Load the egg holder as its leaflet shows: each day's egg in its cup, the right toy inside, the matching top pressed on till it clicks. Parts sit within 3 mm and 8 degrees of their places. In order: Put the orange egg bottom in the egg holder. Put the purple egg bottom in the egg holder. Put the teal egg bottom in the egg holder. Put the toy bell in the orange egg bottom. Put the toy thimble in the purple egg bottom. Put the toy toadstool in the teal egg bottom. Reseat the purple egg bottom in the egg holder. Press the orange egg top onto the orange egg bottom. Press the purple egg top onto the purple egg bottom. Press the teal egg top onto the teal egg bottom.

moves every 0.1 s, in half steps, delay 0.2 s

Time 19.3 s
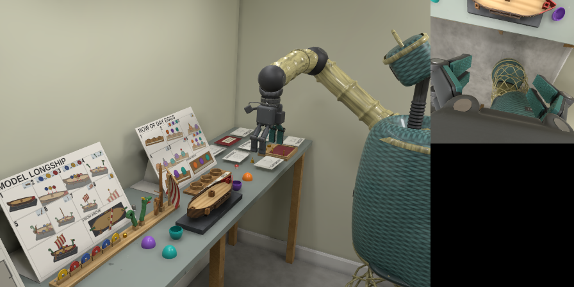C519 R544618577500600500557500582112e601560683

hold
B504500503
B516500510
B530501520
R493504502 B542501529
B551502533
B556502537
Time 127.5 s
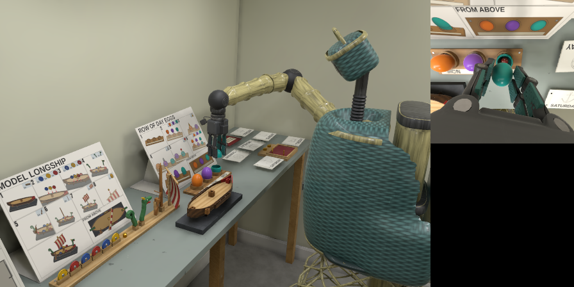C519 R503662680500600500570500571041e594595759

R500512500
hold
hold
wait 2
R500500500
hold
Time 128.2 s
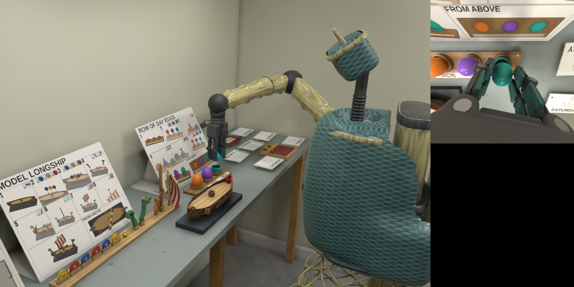C519 R503665681500600500570500571041e594596760

hold
R500514498e497514503
R500528498500500500494
R498536500
R498536500
R500532498
R500524498
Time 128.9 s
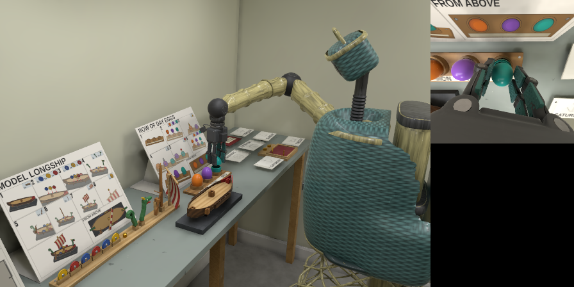C519 R503672681500600500570500571042e592600760

R500518500
R500518500
R500522500
R500524500
R500524500
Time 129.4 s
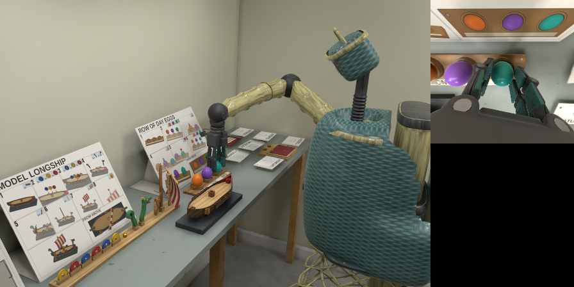C519 R503675681500600500570500571043e592601760

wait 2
R500514500
R500506500
R500502500
R500496500
R500494500
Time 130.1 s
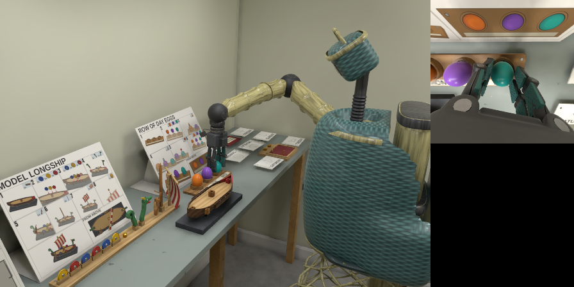C519 R503675681500600500570500571044e592601760

R500492498
hold
hold
R500500500
hold
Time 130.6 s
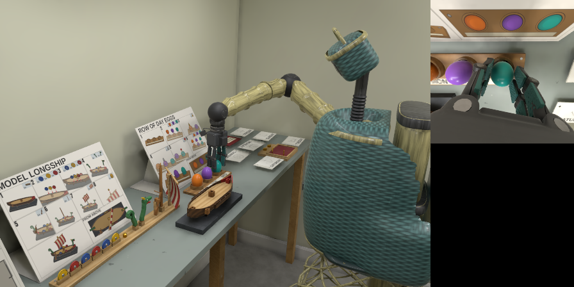C519 R503674681500600500570500571044e592601760

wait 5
R500504498
R500508498500500500513
R500506498
R500502498
hold
hold
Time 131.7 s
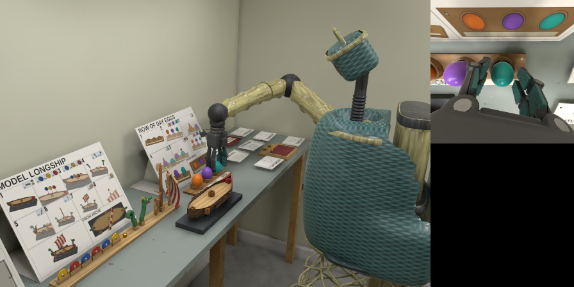C519 R503675680500600500570500571057e592601760

hold
R500484500
R502464499500500500524
R510438494
R522424487e517474498
R539426477
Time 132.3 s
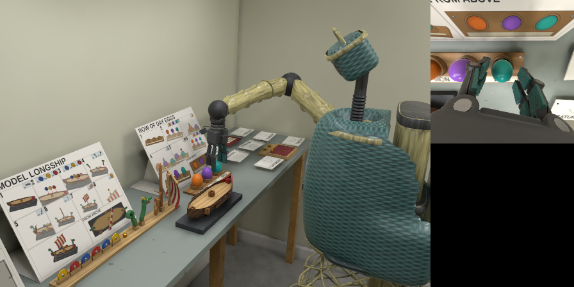C519 R504668680500600500570500571075e594598760

R553438470
R551454472
R540468479
R526478486
R517486490
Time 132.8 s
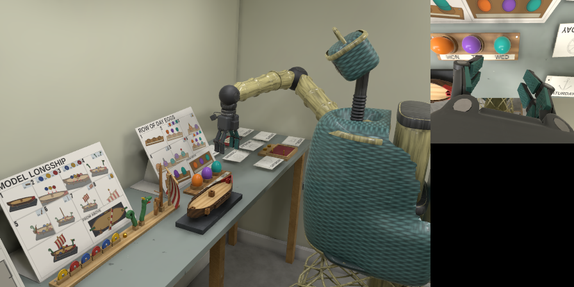C519 R516653674499600500570500571081e600591760

R510492492
R505494495
hold
hold
R500500498
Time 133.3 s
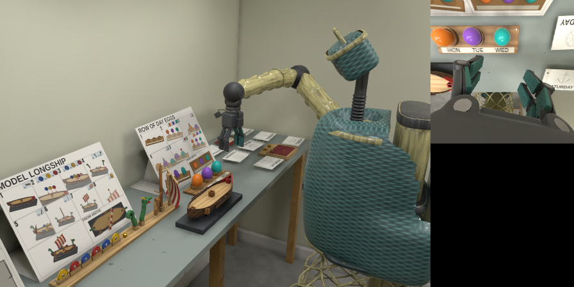C519 R519650672500600500570500571081e602590760

hold
hold
R500500500
hold
hold
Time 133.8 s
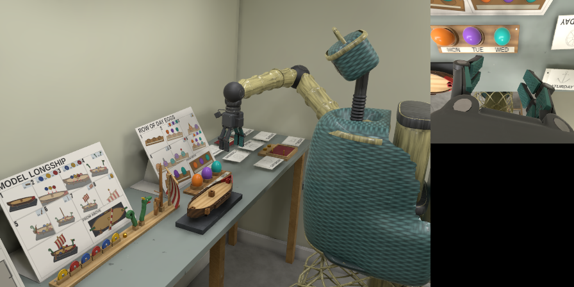C519 R519650672500600500570500571081e602590760

hold
hold
hold
hold
hold
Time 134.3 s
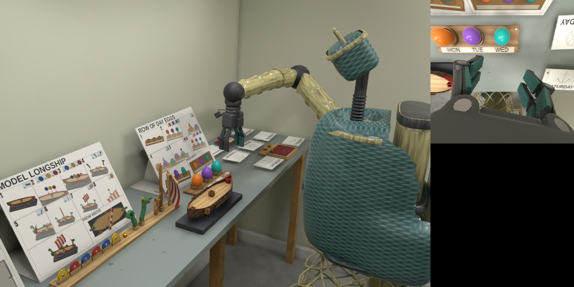C519 R519650672500600500570500571081e602590760

done
